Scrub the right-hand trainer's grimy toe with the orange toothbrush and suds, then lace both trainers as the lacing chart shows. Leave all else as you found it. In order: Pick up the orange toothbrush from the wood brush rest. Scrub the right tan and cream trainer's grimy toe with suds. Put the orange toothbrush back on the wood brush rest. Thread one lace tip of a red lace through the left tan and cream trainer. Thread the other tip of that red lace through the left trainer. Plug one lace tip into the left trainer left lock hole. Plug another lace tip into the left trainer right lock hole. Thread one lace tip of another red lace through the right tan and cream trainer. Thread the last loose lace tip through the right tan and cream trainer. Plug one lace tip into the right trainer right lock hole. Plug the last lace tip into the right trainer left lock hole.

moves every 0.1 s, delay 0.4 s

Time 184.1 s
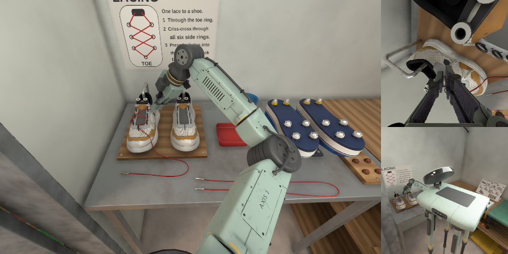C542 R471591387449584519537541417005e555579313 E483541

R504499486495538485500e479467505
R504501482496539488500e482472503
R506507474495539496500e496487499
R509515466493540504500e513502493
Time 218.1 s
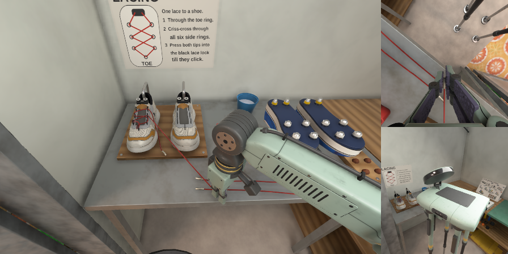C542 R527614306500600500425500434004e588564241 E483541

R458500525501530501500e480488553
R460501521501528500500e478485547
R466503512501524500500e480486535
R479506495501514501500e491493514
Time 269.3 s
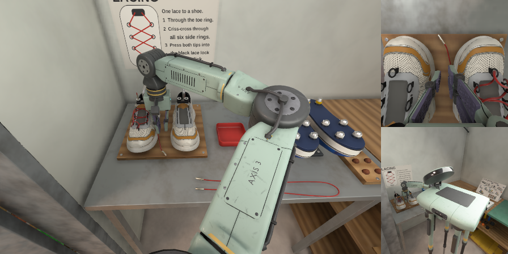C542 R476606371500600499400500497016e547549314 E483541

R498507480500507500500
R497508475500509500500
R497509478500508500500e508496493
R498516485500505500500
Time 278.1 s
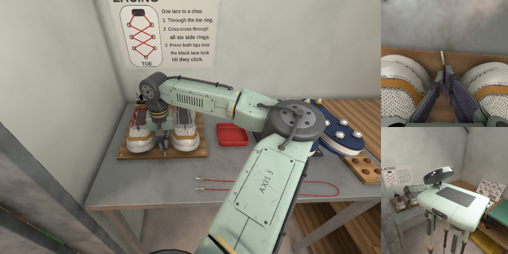C542 R478617360499600501401500490002e554554311 E483541

R495455505500504500500e487479500
R487454507500511500500e479476504
R479454511500517500500e471477508
R473458519500521500500e463488517
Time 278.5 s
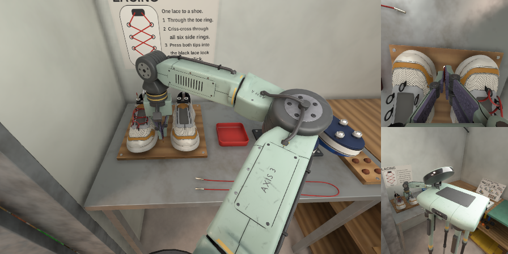C542 R478600361500600500401500490002e552547309 E483541

R472466527500521500500e457494521
R477480536500515499500e457496519
R483491541501508499500e459500517
R488499543e461505516
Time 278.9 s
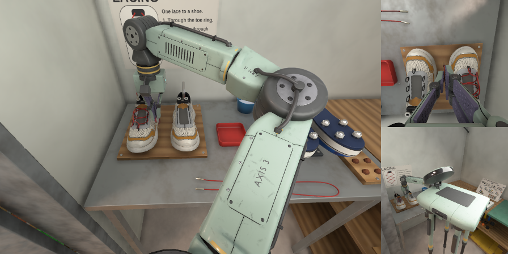C542 R473581364500600500400500505002e544537311 E483541

R491503542501501500500e462508514
R494504533e470507510
R498505522
R500505516
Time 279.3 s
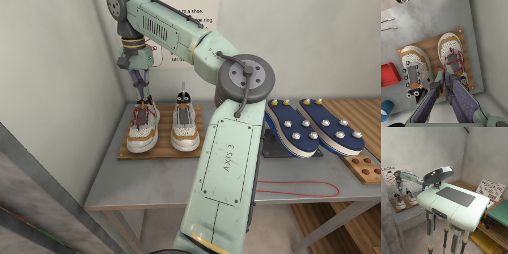C542 R463570378500600499404500527002e526536319 E483541

R500505514
R500504509
hold
hold
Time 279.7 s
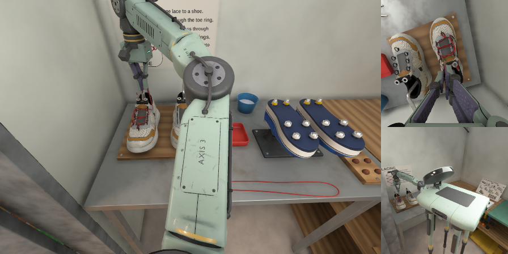C542 R461571391500600499404500528002e512538324 E483541

hold
hold
hold
hold
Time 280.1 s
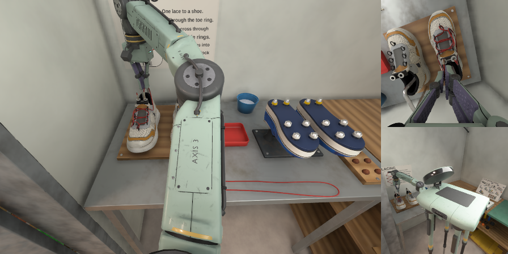C542 R461572396500600500404500528002e509540325 E483541

hold
hold
hold
hold
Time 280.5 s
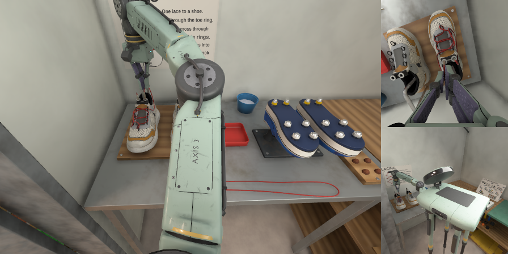C542 R461572396500600500404500528002e509540325 E483541

hold
hold
hold
R500501501
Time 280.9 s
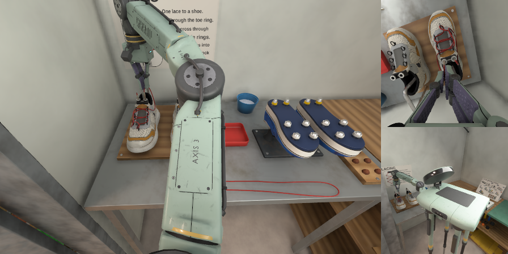C542 R461572396500600500404500528002e509540325 E483541

R500502502
R500502502
R500502501
R500503500
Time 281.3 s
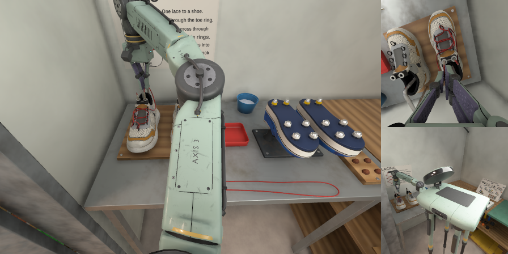C542 R461572396500600500404500528002e509540325 E483541

R500504500
R500504500
R500503500
R500503500
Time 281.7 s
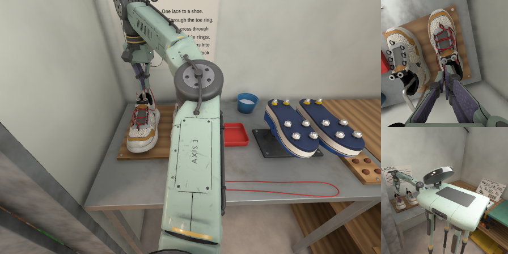C542 R461573396500600500404500528002e508540325 E483541

R500503500
R500504499
R499503499
hold
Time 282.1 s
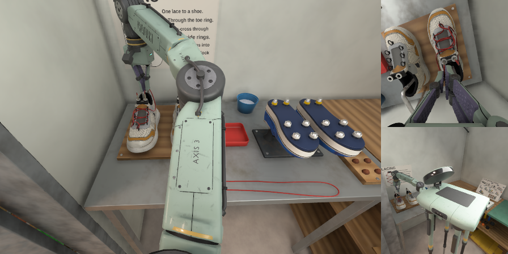C542 R461575396500600500404500528002e509541325 E483541

R500501500
hold
hold
hold
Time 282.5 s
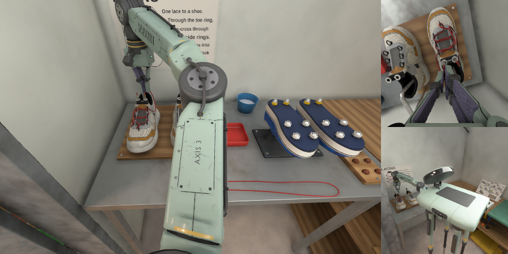C542 R461576396500600500404500528002e510542325 E483541

R500500500500500500512
hold
hold
hold
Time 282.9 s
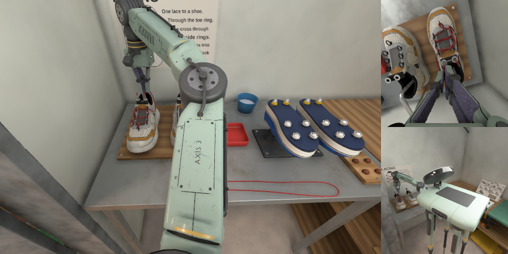C542 R461576396500600500404500528002e510542325 E483541

R500500498
R499501495
R498501493
R499502492
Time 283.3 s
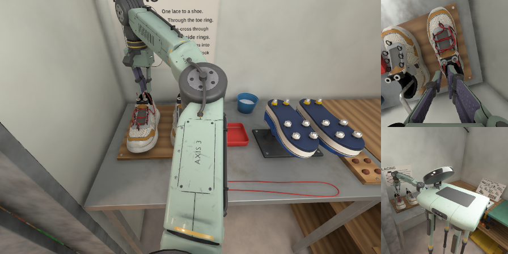C542 R461576396500600500404500528014e510542325 E483541

R499502493
hold
hold
hold
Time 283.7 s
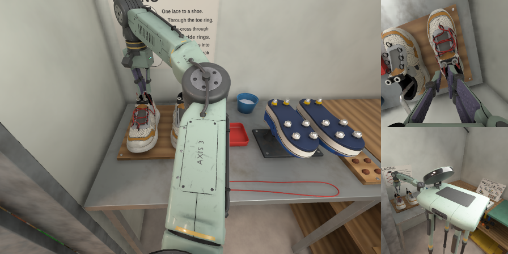C542 R460577394500600500404500528014e512542325 E483541

hold
R501500501500500500486
hold
hold
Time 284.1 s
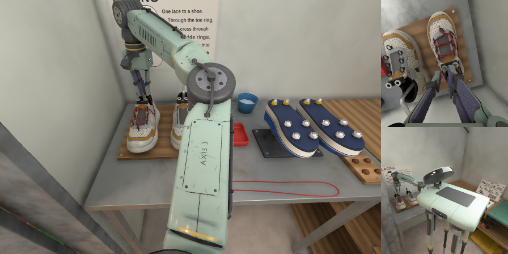C542 R460577393500600500404500528014e514542325 E483541

hold
hold
hold
hold
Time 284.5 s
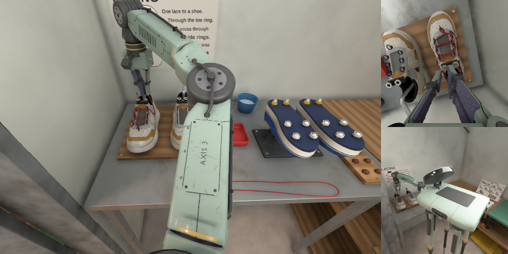C542 R460577393500600500404500528013e514542325 E483541

R499502500
R499505499
hold
hold
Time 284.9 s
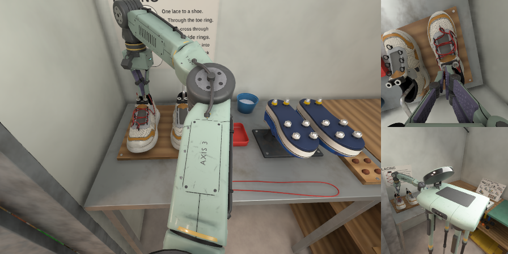C542 R460577393500600500404500528003e514542325 E483541

hold
R500509501e502500499
R500512501
R500513501
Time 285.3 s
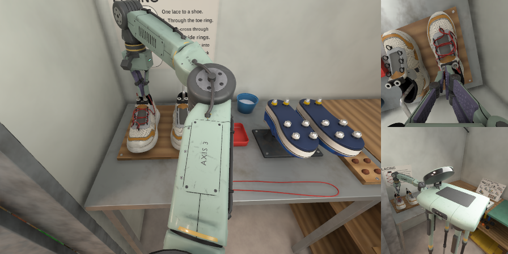C542 R460578393500600500404500528003e514542325 E483541

hold
hold
R501509501
R500506501
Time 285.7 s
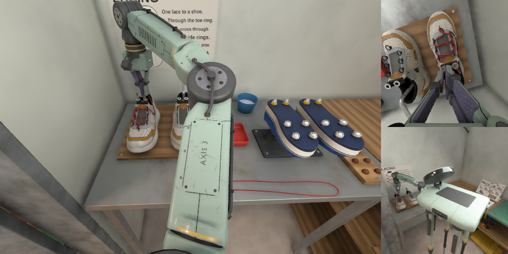C542 R460578393500600500404500528003e514541325 E483541

R500504501
R500501501
hold
hold
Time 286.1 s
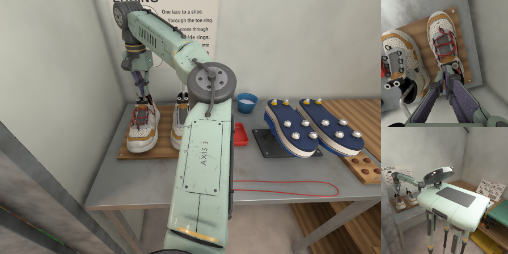C542 R460578393500600501404499528003e514542325 E483541

R500501500500500500510
hold
hold
hold
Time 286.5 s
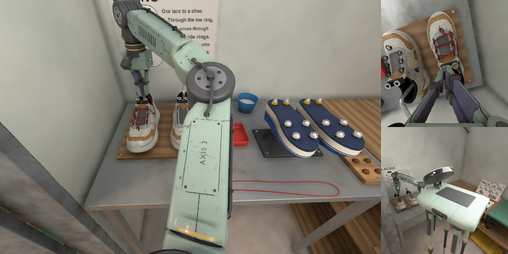C542 R460577393500600500404500528003e514541325 E483541

R500497500500500500504
R500487500
R502476497500499500517
R511477483500493500500
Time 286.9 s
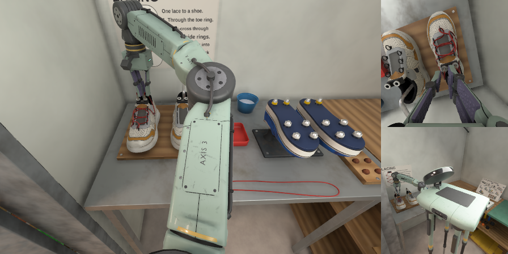C542 R460578392500600500404500528016e514541325 E483541

R520486467500488500500e541488484
R529494456500485500500e556490478
R532498450500482500500e559495475
R532501450499481500500e554501474
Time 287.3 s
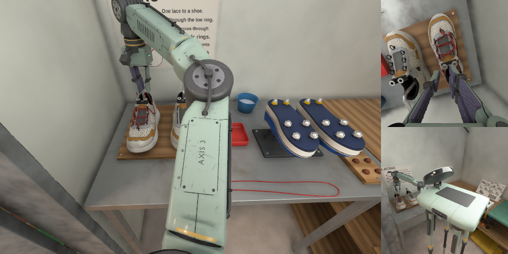C542 R460574392500600500404500528021e513539324 E483541

R533503449499480500500e551505473
R534509449498477500500e549511473
R534515452498473500500e546518474
R534525457498469500500e543526475
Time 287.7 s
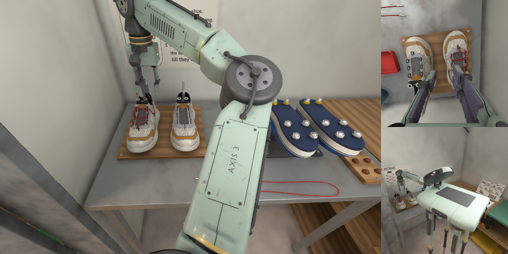C542 R469569378500600501401500510036e533536316 E483541

R534532461499465499500e541521469
R532537466499463499500e536516466
R531541467498461500500e535518463
R530541469498462500500e530516462
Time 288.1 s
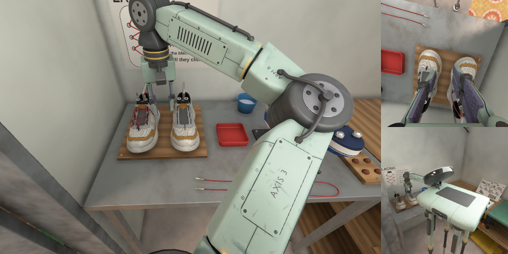C542 R485572354500600501404500473036e554540304 E483541

R530542471499463500500e528521462
R528542473499466500500e525532467
R523543477499470500500e520537473
R514543485500481500500
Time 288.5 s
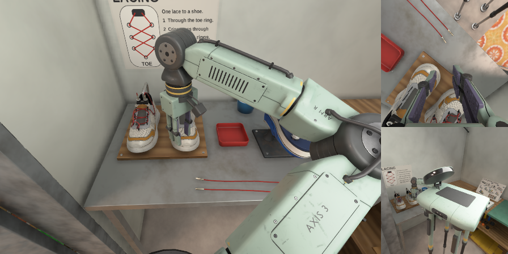C542 R499587339500600501432501427036e571549289 E483541

R505539494500493499500
R501524498
R500509500500500500500
R500500500500500500500
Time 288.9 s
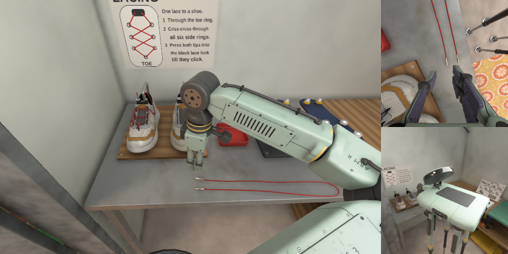C542 R510606327499600500476500403036e582561274 E483541

hold
R500501500500500500480
R500505501500499500500
R499510502
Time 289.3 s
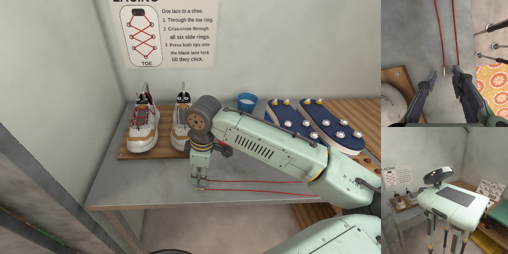C542 R512617326500600500482500402036e584568272 E483541

R499512502500499500500
R499510500500499500474
R500505500
hold
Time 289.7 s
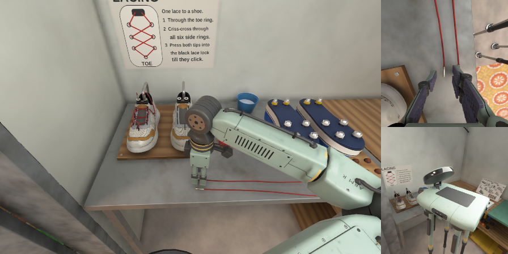C542 R512618326500600500483500401033e584569273 E483541

hold
hold
hold
hold
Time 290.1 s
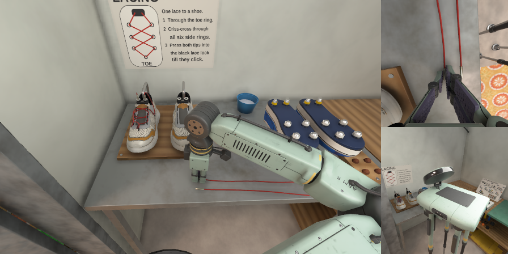C542 R511621326500600500484500401006e584571273 E483541

hold
R497483500e498487502
R494464499e496478505
R491455498501500501500e495476505
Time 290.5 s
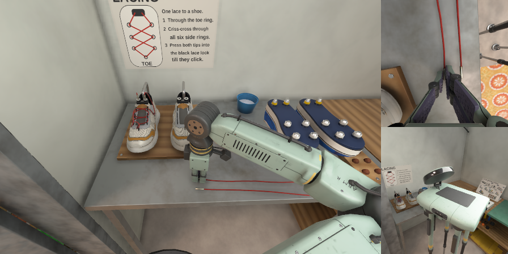C542 R511621326500600500484500401005e584571273 E483541

R489454498502500502500e495478504
R486447498505499504500e496479501
R483443497508498506500e496480499
R480442496510497507500e496480498
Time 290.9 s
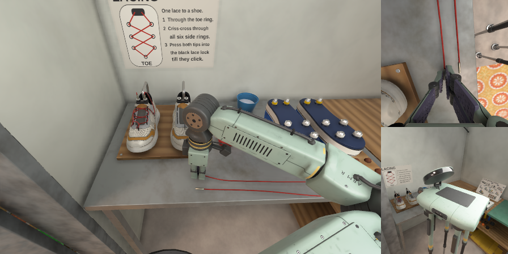C542 R510614326500600501484501401005e583566274 E483541

R479442496511497507500e495480499
R479440497512497507500e494480500
R479440497512497507500e492479501
R478440497511497507500e491478502
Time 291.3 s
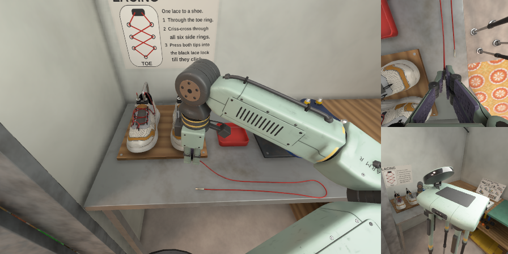C542 R505595325496600507485506401005e581557274 E483541

R476442497511498507500e490477503
R471444497511499508500e486473505
R465447497510501508500e481476516
R459453497509503508500e474480529
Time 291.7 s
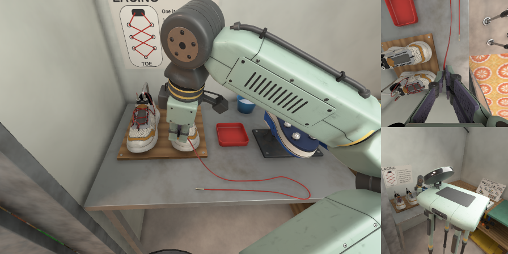C542 R496566324485596525488523403005e578547274 E483541

R453459497508504508500e467482538
R447465497506505508500e461480539
R443469497505506509500e459473526
R442473498504507509500e457473521
